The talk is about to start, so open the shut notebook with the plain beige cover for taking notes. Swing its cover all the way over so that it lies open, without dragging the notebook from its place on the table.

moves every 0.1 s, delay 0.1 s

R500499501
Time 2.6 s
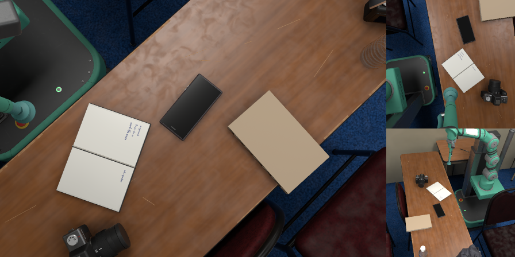C585 R443640266500600500568500426040e376600325

hold
R500500500
Re498494502
Re497489503
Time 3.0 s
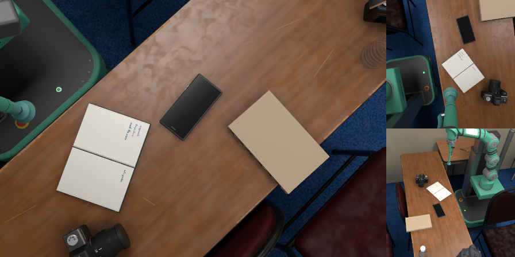C585 R443640266500600500568500427040e376599325

Re496487504
Re496487504
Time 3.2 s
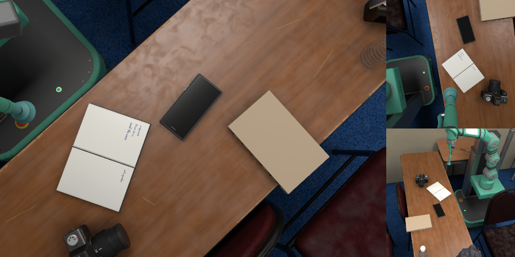C585 R443640266500600500568500426040e375596326

Re496485504
R500500501e495483504
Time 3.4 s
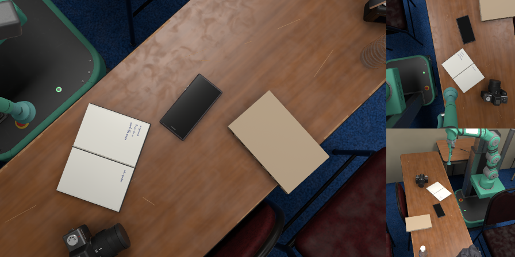C585 R443640266500600500568500427040e374593327

Re495481504
Re496481504
